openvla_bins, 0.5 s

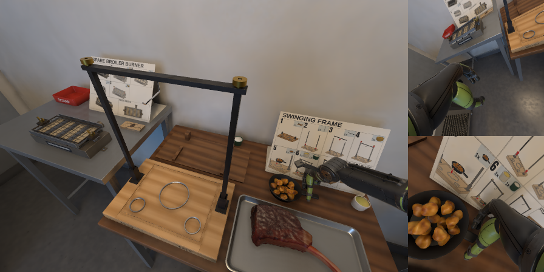R 446 226 761, -7 85 52, 35 -46 81, 46, tips 9 -21 119, 20 38 113, 5 43 114, -10 38 60, -19 33 64. L -579 264 323, 1 77 64, 9 64 -77, 42, tips 15 -18 124, 24 -75 125, 7 -76 125, -10 -40 66, -22 -39 60. Base. Head 0 41. Camera 1436, 0 -76 -65

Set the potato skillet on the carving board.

128 136 133 128 128 128 124 128 128 128 128 128 128 128 128 128 128 128 128 128 128 128 128 128 128 128 128 128 113 128 128 128 128 128 128 128 128 128 128 128 128 128 128 128 128 128 128 128 128
